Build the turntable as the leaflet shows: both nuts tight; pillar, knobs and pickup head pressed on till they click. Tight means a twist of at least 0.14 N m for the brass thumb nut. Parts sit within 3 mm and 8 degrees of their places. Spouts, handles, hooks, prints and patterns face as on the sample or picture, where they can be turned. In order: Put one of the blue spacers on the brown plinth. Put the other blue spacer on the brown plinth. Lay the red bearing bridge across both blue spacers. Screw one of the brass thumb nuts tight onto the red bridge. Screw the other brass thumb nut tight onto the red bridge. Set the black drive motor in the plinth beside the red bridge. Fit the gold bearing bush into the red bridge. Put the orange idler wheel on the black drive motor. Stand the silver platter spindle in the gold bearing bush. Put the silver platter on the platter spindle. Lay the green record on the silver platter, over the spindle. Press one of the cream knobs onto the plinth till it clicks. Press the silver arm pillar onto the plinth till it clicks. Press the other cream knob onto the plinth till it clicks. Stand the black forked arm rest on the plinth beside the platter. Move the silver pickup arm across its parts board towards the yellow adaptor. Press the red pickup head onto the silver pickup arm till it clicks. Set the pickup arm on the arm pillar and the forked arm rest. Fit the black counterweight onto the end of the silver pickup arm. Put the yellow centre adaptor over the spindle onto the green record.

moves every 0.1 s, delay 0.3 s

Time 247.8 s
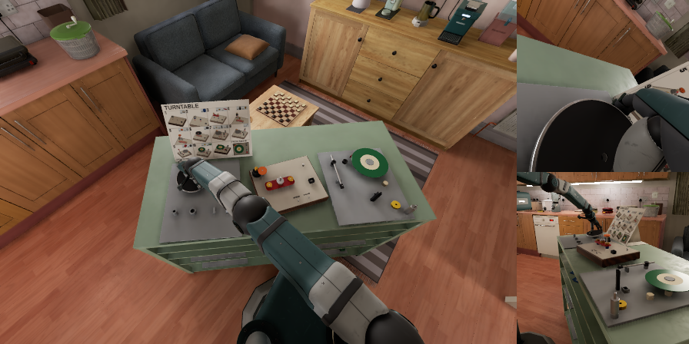C559 R420718379501600502431499572096t515465607i521616618m504616619e495629299 E532558

Rm500494503
Rm500494502
Rm500495501
Rm500495500
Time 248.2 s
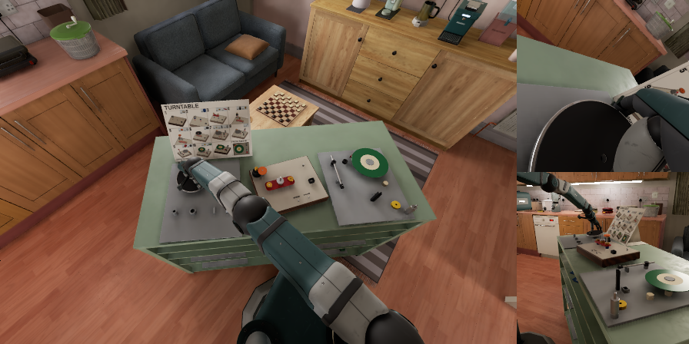C559 R420718379501600502431499572096t515465607i521613620m504610623e495630299 E532558

Rm500494500
Rm500494500
Rm500494500
Rm500499500
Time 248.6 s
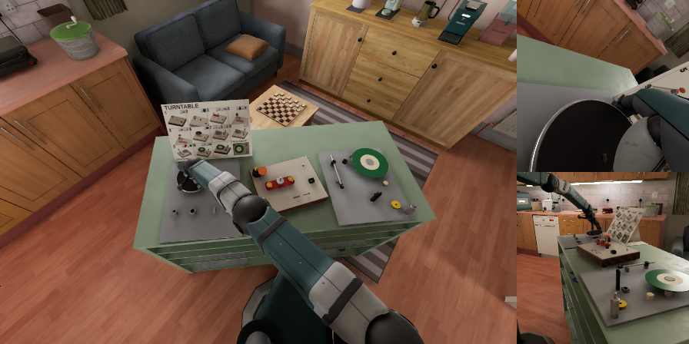C559 R420718379501600502431499572096t515465607i521614619m504603625e495629299 E532558

Rt500505504i500495502m500497501
Rt500510507i500490504m500495501
Rt500513509i500488504m500493501
hold
Rt500514507i500489504m500492500
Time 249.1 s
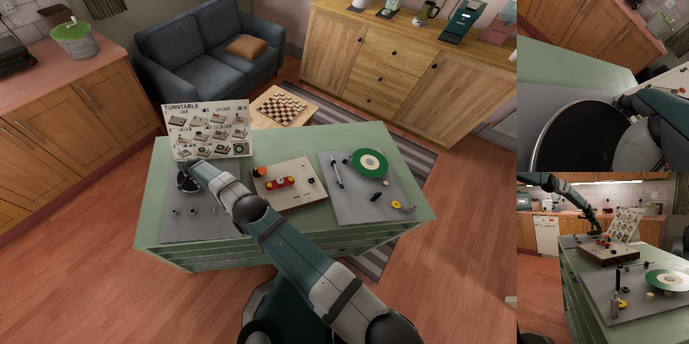C559 R420718379501600502431499572096t515465608i521613620m504600625e495630299 E532558

Rt500514506i500488504m500491499
Rt500512505i500488505m500491500
hold
hold
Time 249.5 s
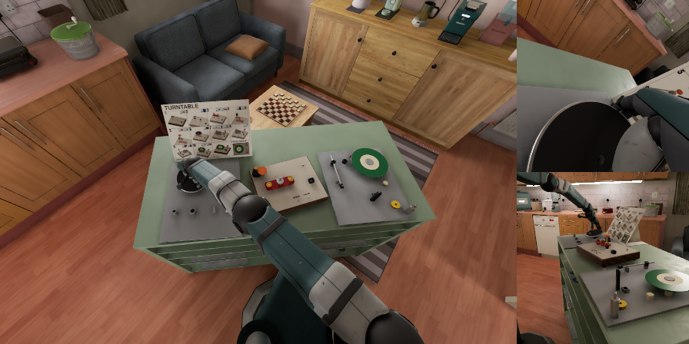C558 R419716379501600502431499572096t516476616i521607622m504596625e495629300 E532558

hold
hold
hold
hold
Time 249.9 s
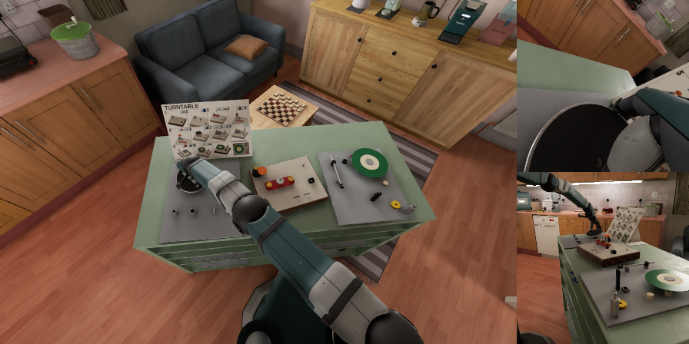C558 R419716379501600502431499572096t516479618i522608623m504592625e495629300 E532558

hold
R502509499
R502508499
R502505499
R502504499
R502504499
hold
Rt499506502i499490502
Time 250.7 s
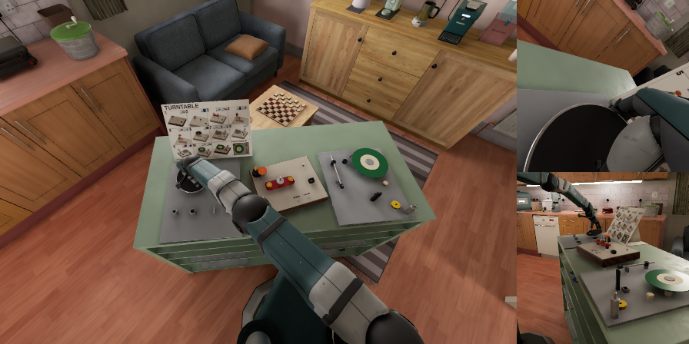C558 R419715379501600502431500572096t516481619i521605624m504591625e495628300 E532558

hold
R500500500500500500500
hold
Rt500509503i500485502m500489499
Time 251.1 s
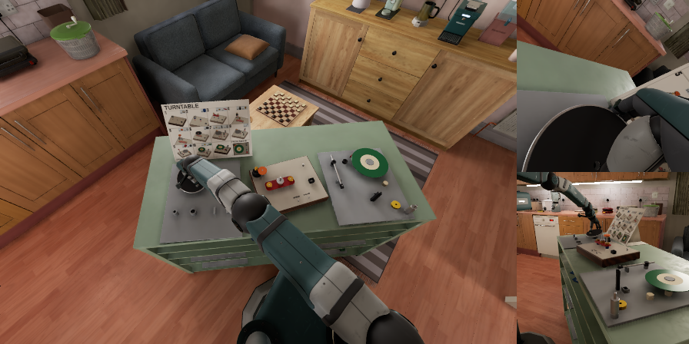C558 R419715379501600502431499572096t516483620i521603625m504590625e495627300 E532558

Rt500515503i500486502
Rt500515503i500486501m500491499
Rt500516503i500488500m500493499
Rt500515504i500483499m500487499
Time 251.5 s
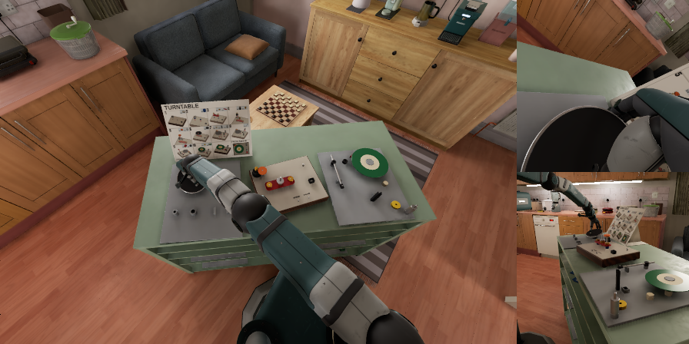C558 R419714379501600502431499572089t516486621i521596626m504584625e495627300 E532558

Rt500520505i500484499m500487499
Rt500520504i499489499m500492499
Rt500506501i500512498m500516500
Rt504483492i500536491m500545493
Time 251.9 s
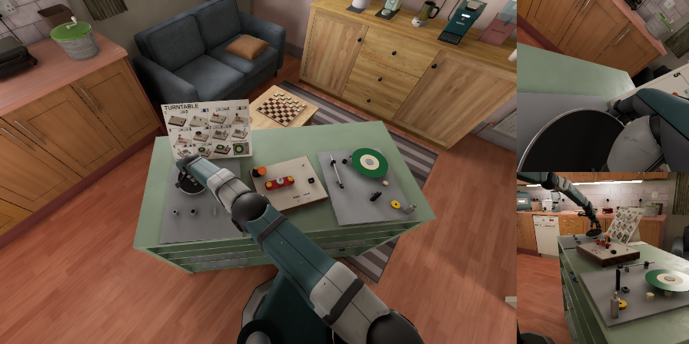C558 R419714379501600502431500572076t516491623i521587626m504577624e495626300 E532558

Rt502474484i500546483m500554485
Rt501473482m500539486
Rt495486489i500518489m500517491
Rt497495494m500507495
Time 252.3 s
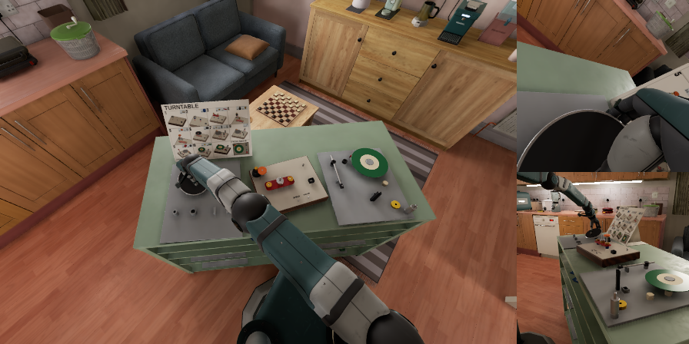C559 R419715379502600501431500572096t518483621i521603621m504600623e495627300 E532558

Rt498499497
Rt500500499
hold
hold
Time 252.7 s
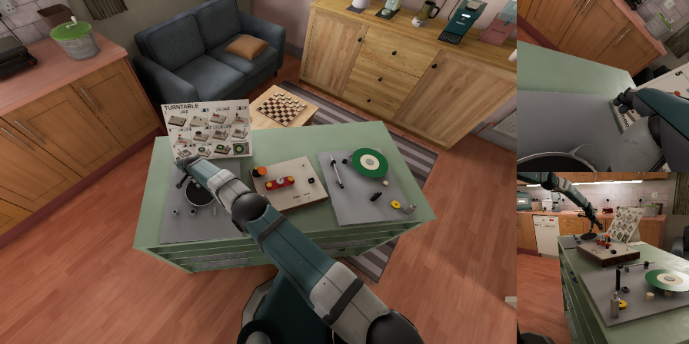C559 R419715379501600502431499572096t515464607i521629608m504629609e495627300 E532558

R502507500
R503513500
R503510500
R501503500501500501500
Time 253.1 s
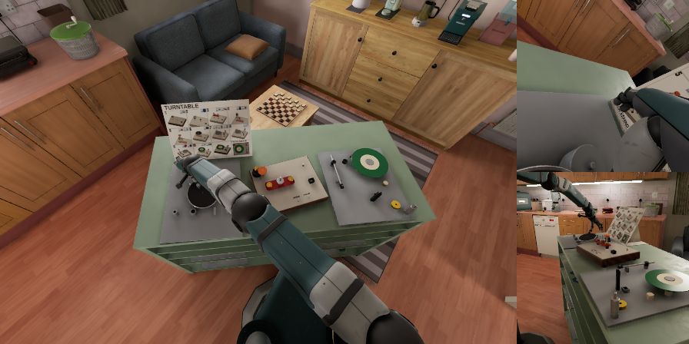C559 R419716379501600502431499572096t515464606i521630607m504630608e495628300 E532558

hold
hold
hold
hold
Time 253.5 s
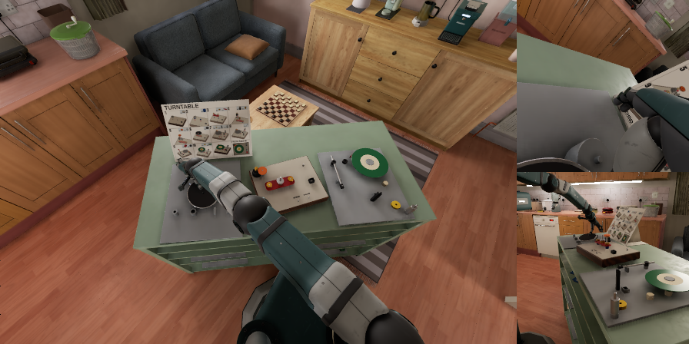C559 R420719379501600503431498573096t515463606i521630607m504630608e495629300 E532558

R499497500
R498496500499500499500t501500500
R499497500
R500499500500500500500
hold
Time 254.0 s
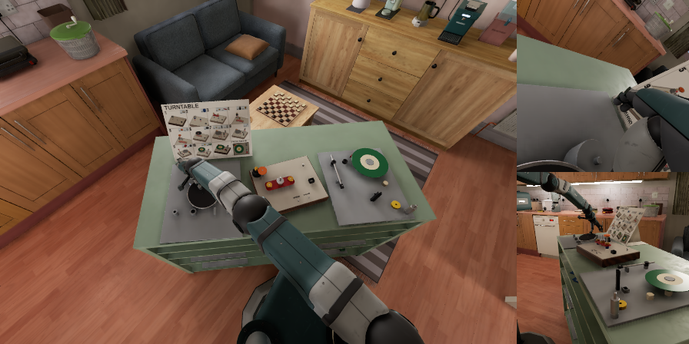C559 R420718379501600502431499572096t515463606i521630607m504630608e496630299 E532558

hold
Rt500504505i500494505m500495505
Rt499505505
hold
Rt500504503i500495504m500495504
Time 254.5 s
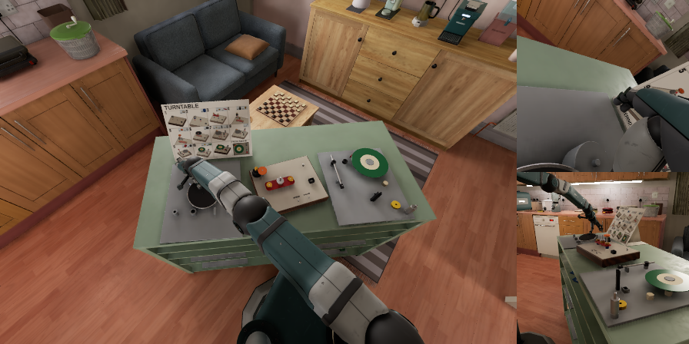C559 R420718379501600502431499572096t516463606i521630607m504630608e495630299 E532558

Ri500495504m500495504
Rt500504503i500495504m500495504
Rt500505503i500494504m500495504
Rt500505503i500494504m500495504
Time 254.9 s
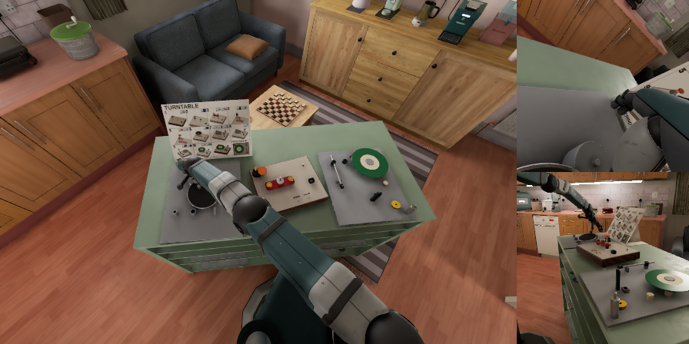C559 R420718379501600502431499572096t515468611i521622613m504624614e495630299 E532558

Ri500494504m500494504
Rt500505503i500495503m500494503
Rt500505503i500495503m500494503
Rt500505503i500495503m500495503
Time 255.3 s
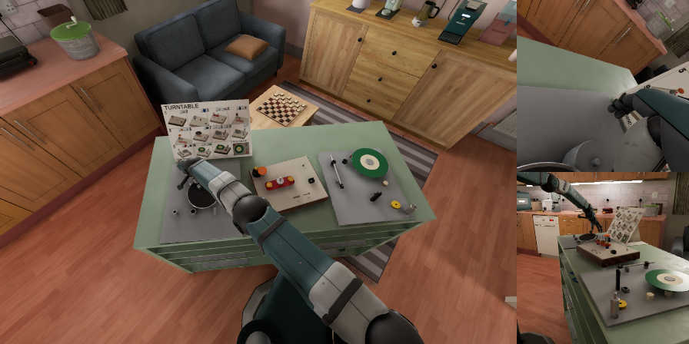C558 R420717379501600502431499572096t515470612i521615619m504617619e495629299 E532558

Rt500505503i500495503m500495503
Rt499506503i500494503m500495503
Rt499506503i500494502m500495501
Rt499506503i500495502m500495501
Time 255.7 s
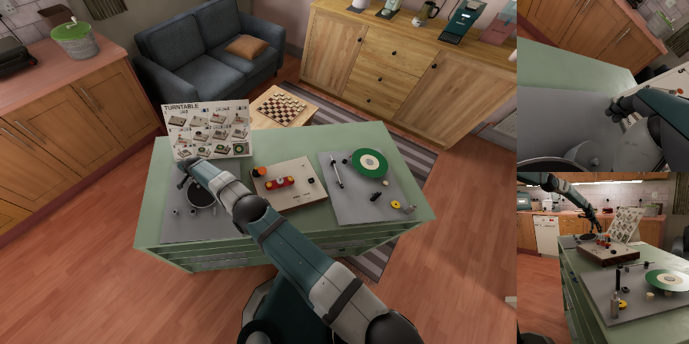C558 R420717379502600502431500572096t516474615i521610622m504610623e495629300 E532558

Rt499506503m500495500
Rt499507503i500493500m500494500
Rt499510505i500495500m500495500
Ri500496500m500495500
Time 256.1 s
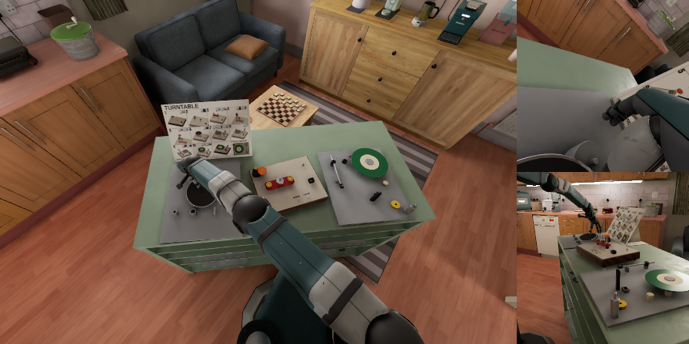C558 R420716379502600501431501572096t516476617i521603625m504604625e495629300 E532558

Rt499511505i500496500m500495500
Rt499515506i500495500m500495500
Rt499516506m500495500
Ri501496500m500495500
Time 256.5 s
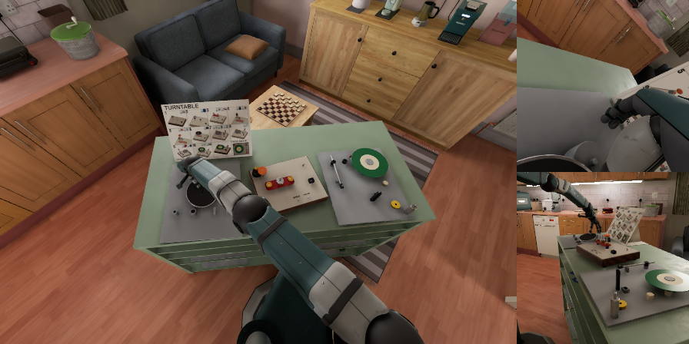C558 R420716379502600501431501573096t516476618i521597625m504598625e495629300 E532558

Ri501496500m500495500
Ri500495500m500495500
Ri500495500m500495500
Rt499510504i500495500m500495500
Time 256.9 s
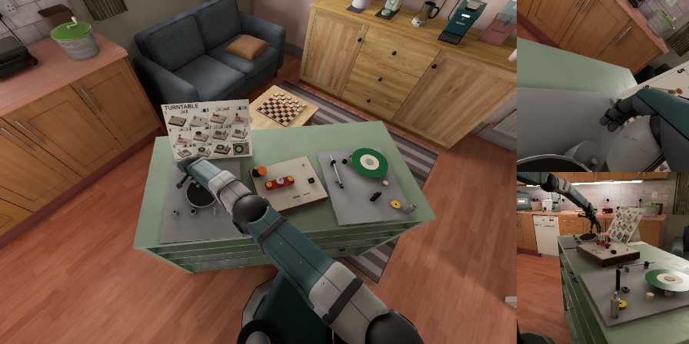C558 R420716379502600501431501573096t516477619i521591625m504592625e495629300 E532558

Ri500495500m500495500
Ri500495500m500495500
Ri500495500m500495500
Ri500495500m500495500
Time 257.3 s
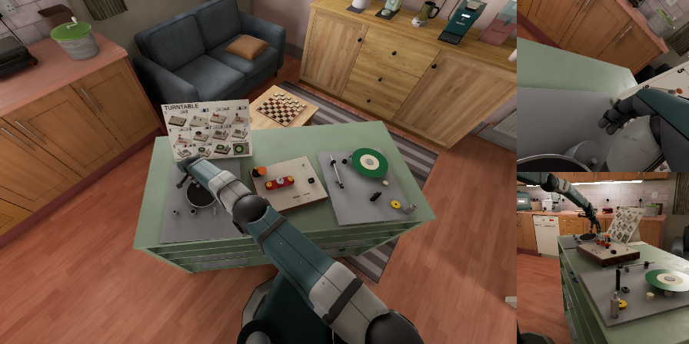C558 R420716379502600501431501573093t516477619i521585625m505586625e495629300 E532558

Ri500495500m500495500
Ri500495500m500495500
Ri500495500m500495500
Ri500495500m499495500
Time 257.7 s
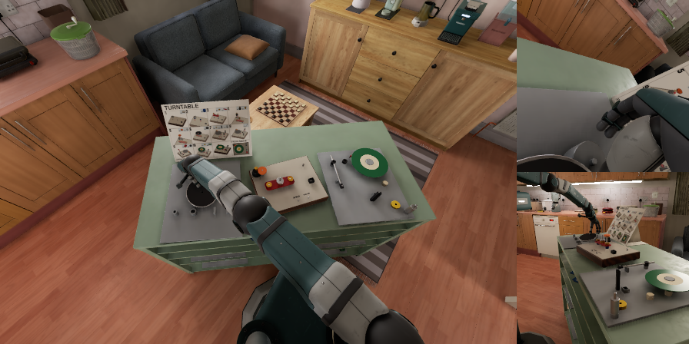C558 R420716379502600501431501573087t516477619i521579625m505580625e495629300 E532558

Ri500495500m499495500
Ri500495500m500495500
Ri500495500m500495500
Ri500495500m500495500
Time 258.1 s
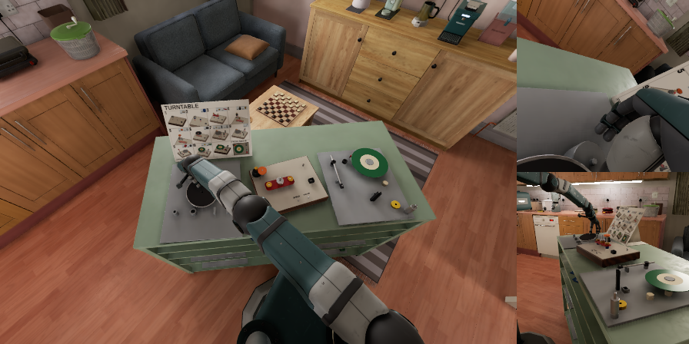C558 R420716379502600501431501573081t516477619i521573625m504573625e495629300 E532558

Ri500495500m500495500
Ri500494500m500495500
Ri500494500m500495500
Ri500494500m500495500
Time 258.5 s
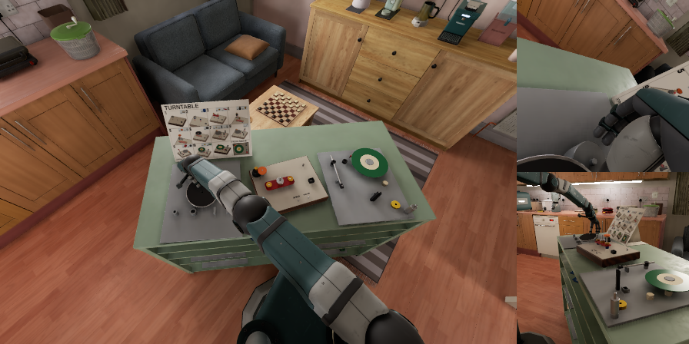C558 R420716379502600501431501573075t516477619i521567626m504567625e495629300 E532558

Ri500494500m500495500
Ri500494500m500495500
Ri500499500m500495500
Rt499514505i500497498m500499499
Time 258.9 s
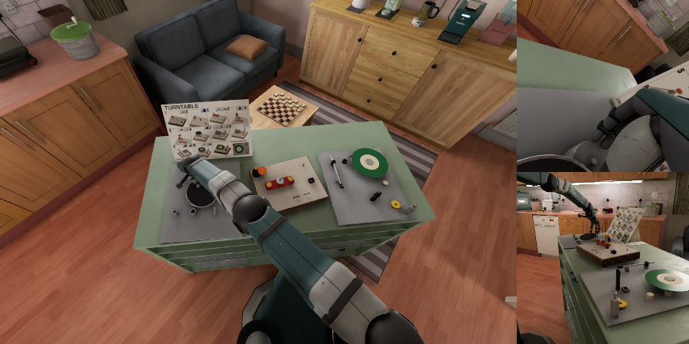C558 R420716379502600501431501573069t516477619i521560626m504561625e495629300 E532558

Rt499518507i500494498m500499499
hold
hold
Ri499495498
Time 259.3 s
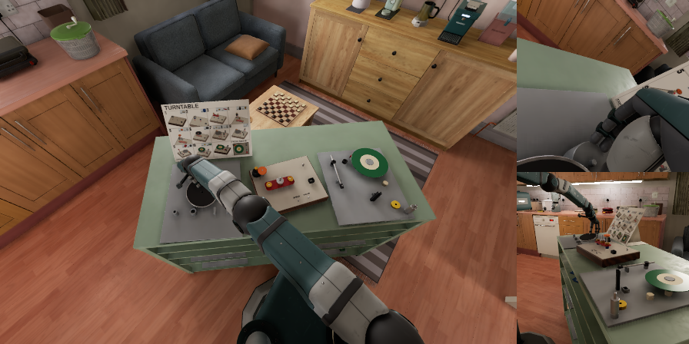C558 R420716379502600501431501573066t516477619i521557625m504559625e495629300 E532558

Rt499517506
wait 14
R499506501
R499504501
R499502501
R499501500m500499499
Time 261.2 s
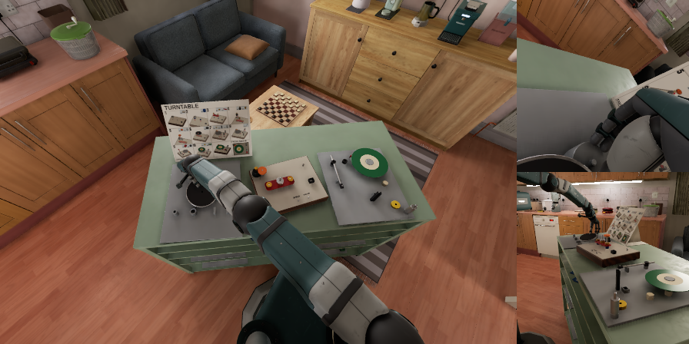C558 R420716379502600501431501573064t516478619i521556625m504558625e495629300 E532558

Rt500516505i500497499m500499499
Rt500513504i500499500
R499503501t500513504i500499500
Rt500514504
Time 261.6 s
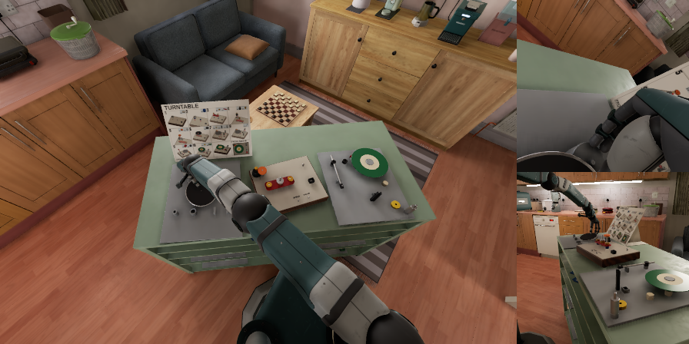C558 R420715379502600501431500573057t515483621i521552624m504557624e495626300 E532558

Rt500515504i500498499m500499500
Rt500516505i500498499
Rt500516505i500498499
Rt500517504i500498499m500499499
R500501501500500500500t500518505i500497499m500498499
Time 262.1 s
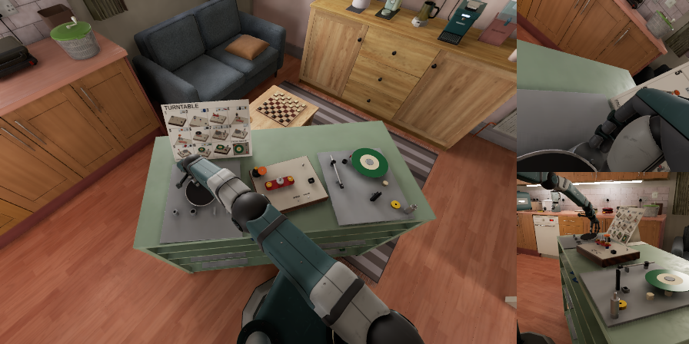C558 R420715379502600501431500573054t515485622i521551623m504557624e495626300 E532558

Rt500519504i500497499m500497499
Rt500518504i499496499m500497500
Rt501517503i499496499m500497500
Rt501516503i500496499m500497500
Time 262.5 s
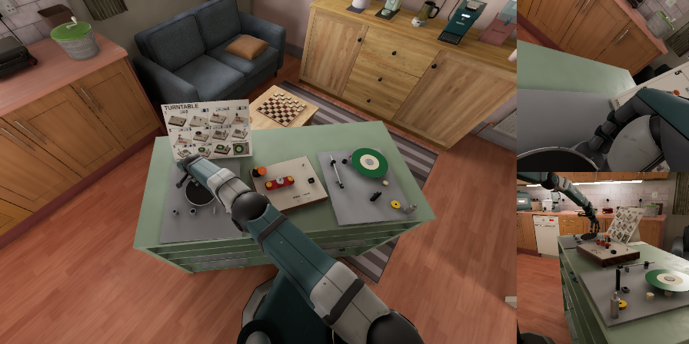C558 R420714379503600501431502573045t515491624i521548622m504555623e495626300 E532558

R498504501t501516502i500496499
Ri500498499
Rt501503501i501516505m500517504
Rt500484494i502550503m500550500
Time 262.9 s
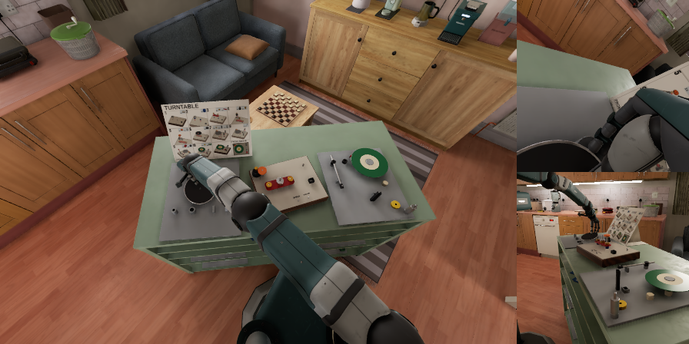C558 R420714379503600501431501573036t515497626i520544621m504552623e495625300 E532558

Rt501469484i501578489m500571488
Rt502467481i500568481m501561482
Rt499477483
Rt498491492i499514490
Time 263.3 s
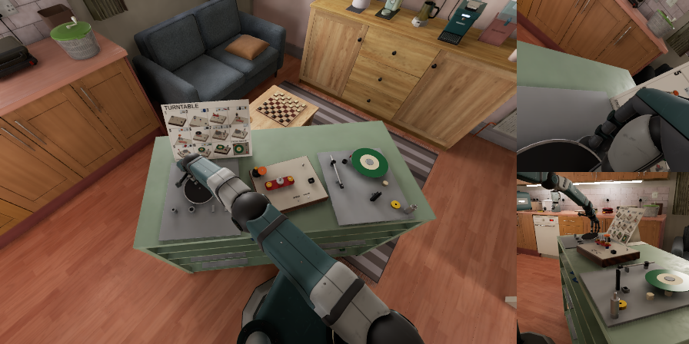C559 R420714379503600501431501573072t515491624i522575627m504582627e495626300 E532558

Rt499498498m500504497
hold
Rt501500500
hold
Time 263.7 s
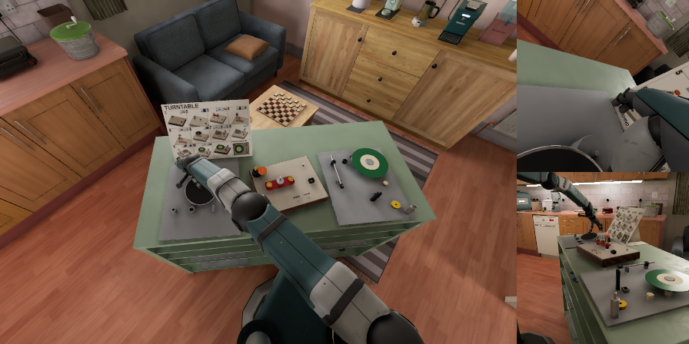C559 R420715379502600501431500572096t514463606i521629608m504630609e495626300 E532558

hold
R500506500501500501500
R499511501502500502500
R499509501
hold
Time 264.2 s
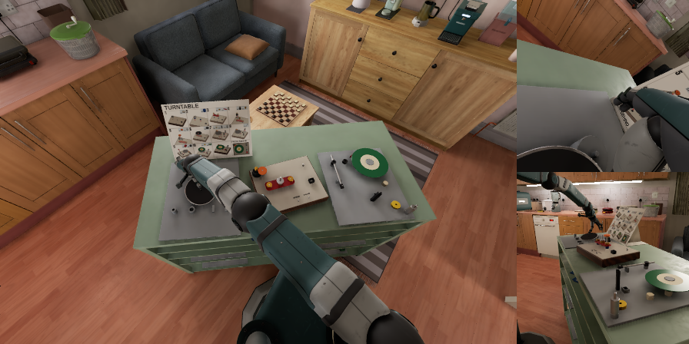C559 R420715379502600502431500573096t515464606i521629607m504631608e495627300 E532558

hold
hold
R501499499
R501498499500500499500
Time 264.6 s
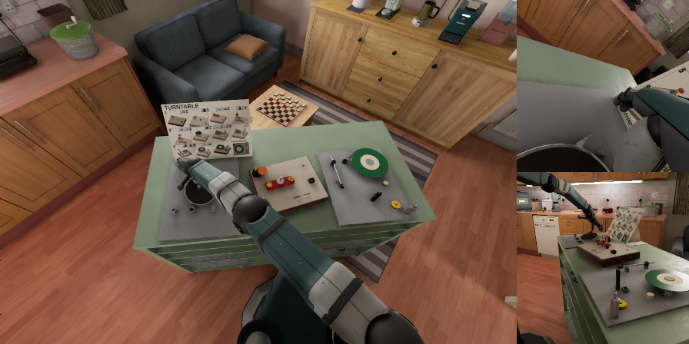C559 R419718379500600503431498573096t515464606i521629607m504631608e496630299 E532558

R501498499
hold
R500499500500500500500
R500499500
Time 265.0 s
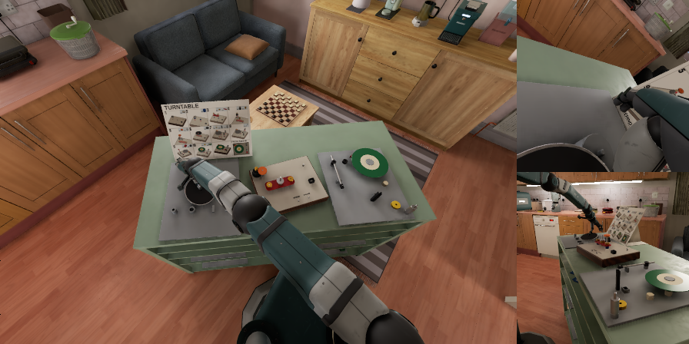C559 R420718379501600503431498572096t515464606i521629607m504631608e495628299 E532558

R501499499
R505492494502498500500
R511486487505495500500
R520487477508492499500
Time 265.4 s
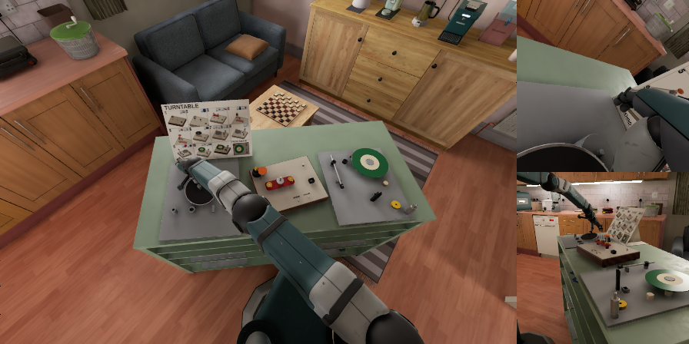C559 R420718379501600503431499572096t515464606i521629607m504631608e495627300 E532558

R526492470511490499500
R526497470511491499500
R523502474509492498500
R516508482506495498500
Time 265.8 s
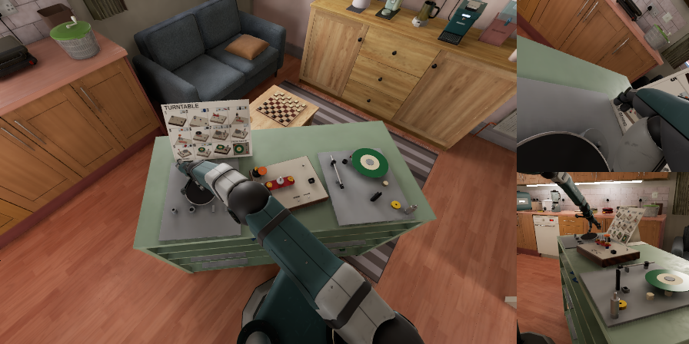C559 R426713372500599513425492566096t515464606i521629607m504631608e495603299 E532558

R509511490503497499500
R504508496
hold
hold
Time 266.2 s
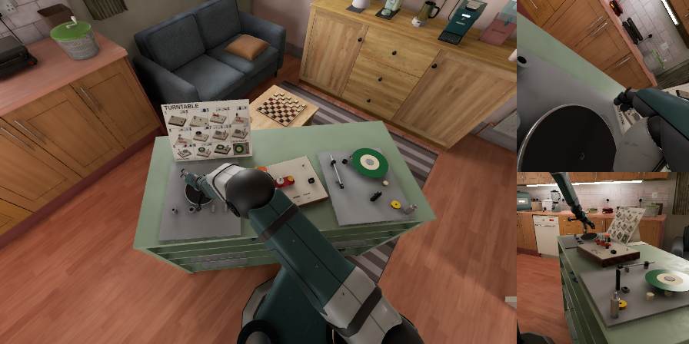C558 R434714363500597525419485556096t515464606i521629607m504631608e495596298 E532558

hold
R500508500
R500515500
R501516499
R502512499
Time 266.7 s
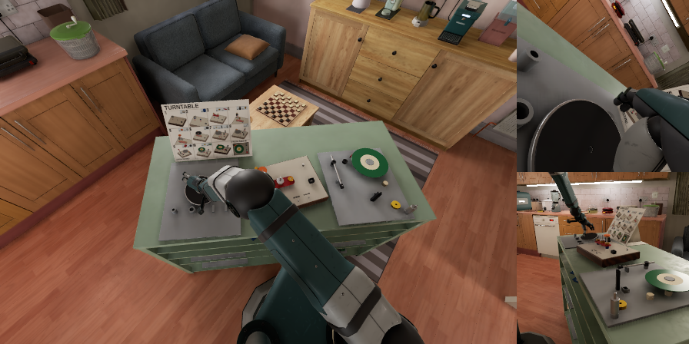C559 R434715363500597526418485556096t515464606i521629607m504631608e495598298 E532558

R502506499
hold
hold
hold
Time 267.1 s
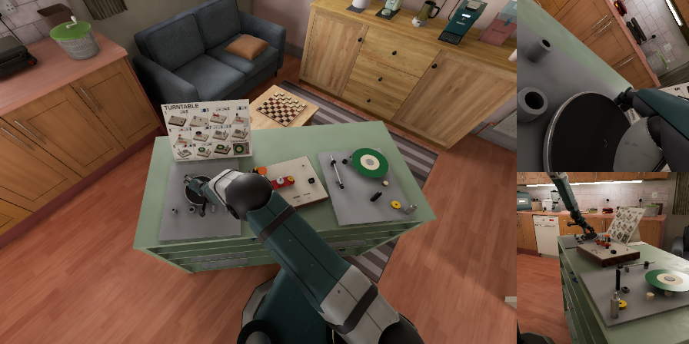C559 R435722363500597525418486556096t515464606i521629607m504631608e495602299 E532558

Rt494506506
Rt495513510
Rt495512509
Rt495511507
Rt494509505
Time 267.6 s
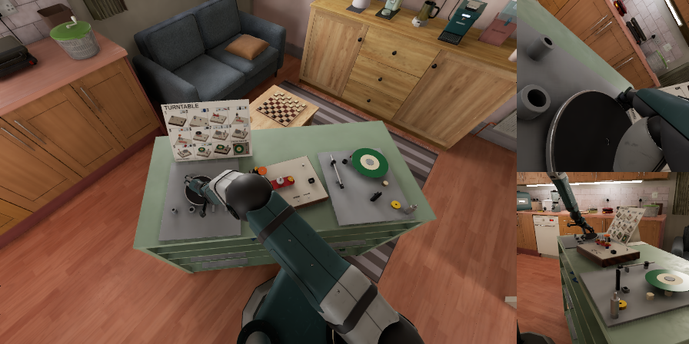C559 R435722362500597525418485556096t511469611i521630607m504631608e495602299 E532558

Rt494508504
Rt493509503
Rt491511502
Rt491513502
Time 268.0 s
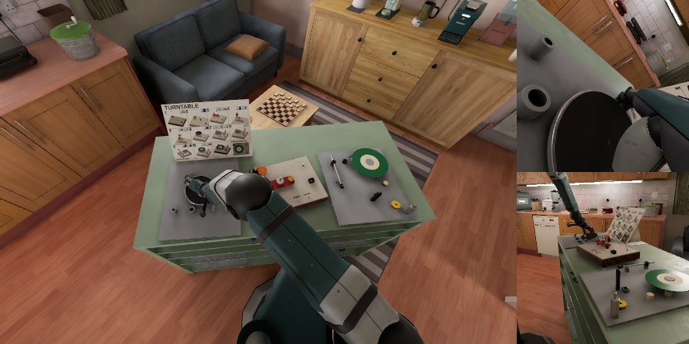C559 R435722362500597525418486556096t505478618i521630607m504631608e495602299 E532558

Rt495511503
Rt500508504
hold
Rt500500499i501504496m500507496
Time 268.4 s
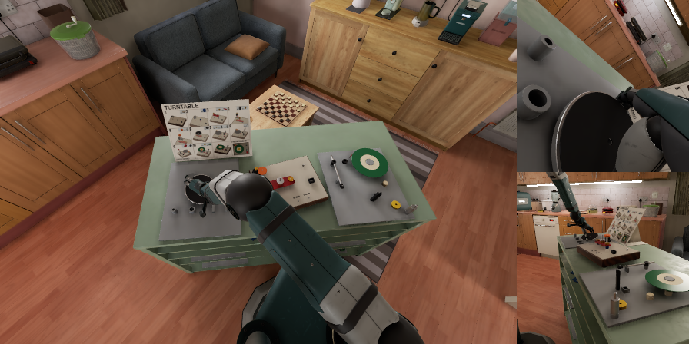C559 R435722362500597525418486556096t496484617i521631606m504632607e495602299 E532558

Rt499500499i503508493m500504498
Ri506508494m500499503
Ri504505496m500498504
Rt500501501i501502499m500499503
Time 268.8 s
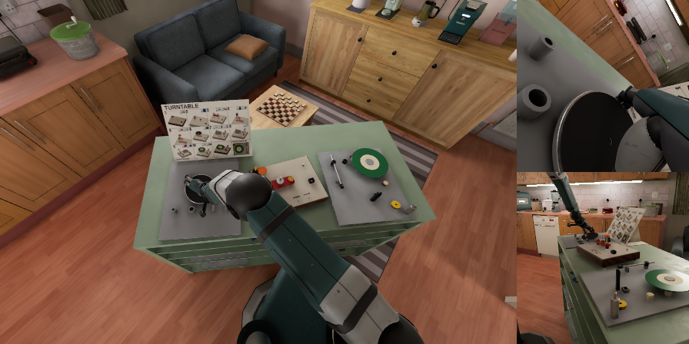C559 R435722363500597525418486556096t496483617i522635602m504637605e495602299 E532558

Ri498500500m500502500
Rm500503499
Rm500503499
Rm500503499
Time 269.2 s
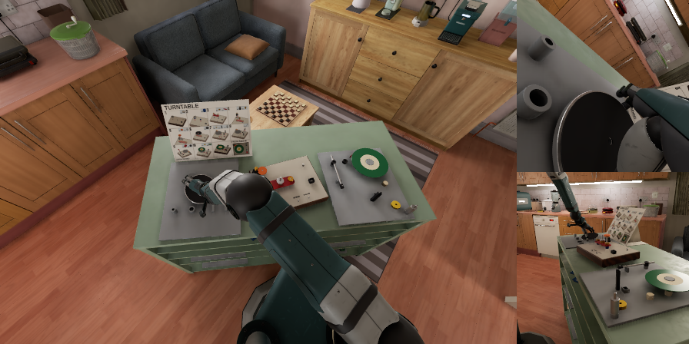C559 R435722362500597525418485556096t496483618i525640599m504636609e495602299 E532558

Rm500503499
Rm500503499
Rm500503499
Rm500503499
R500500500499501501500m500503499
R501499499496506504500m500503499
R502499498492510506500m500503498
R502499498492510506500m500503498
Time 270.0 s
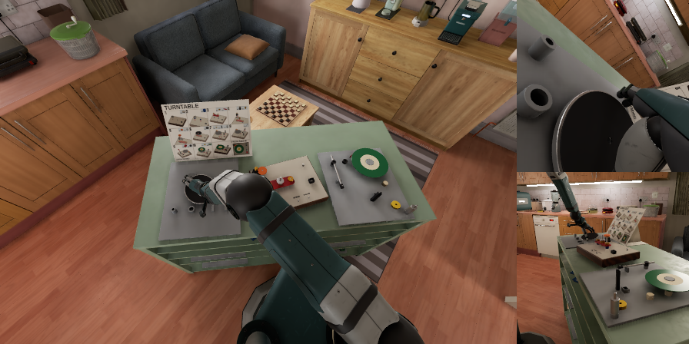C559 R435722362500597525419485556096t496483618i524640599m504643606e495602299 E532558

R501499499494508505500m500503498
R501499499494508505500
R500499499494508505500
R500499500495507504500
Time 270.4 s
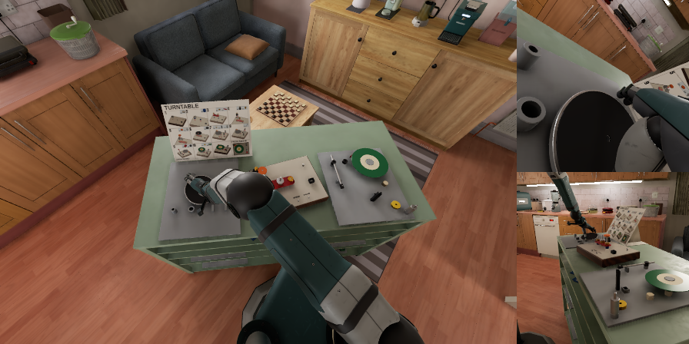C559 R435721361494599515428486568096t496483618i524640599m504647604e495601299 E532558

R500500500495507504500
R500500500495507505500
R500500500494508505500
R500500500493510506500
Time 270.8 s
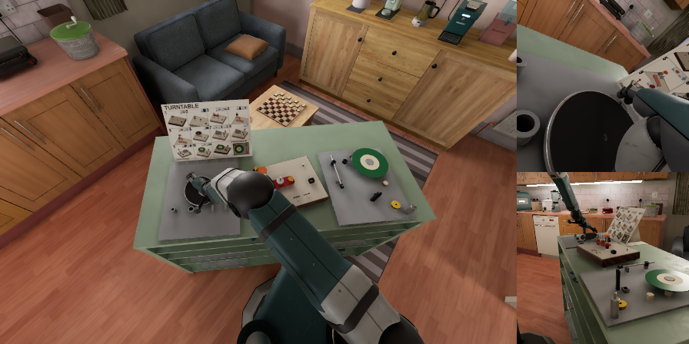C559 R435721361489599507438487577096t496483618i524640599m504648603e496601299 E532558

R500501500492512507500
R500501500492511506500
R500501500494509505500
R501501500496506504500
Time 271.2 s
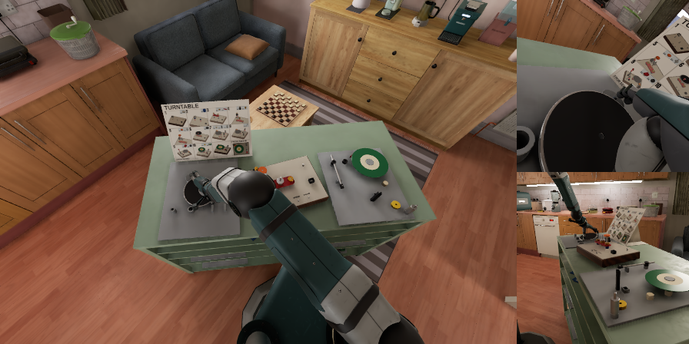C559 R435721361480598499451491587096t495483618i524640599m504648603e496601300 E532558

R501500500497504502500
hold
hold
hold
